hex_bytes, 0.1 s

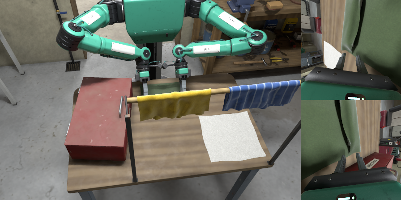R -27 1026 889, 10 72 -69, 10 -69 -71, 34. L 170 1027 914, 10 72 -68, -9 69 72, 34. Base. Camera 1091, 0 77 64, 100 0 0

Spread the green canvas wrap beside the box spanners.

8067AC7BF8C7802803AAF7F78537BD7287F580CAAA800800800
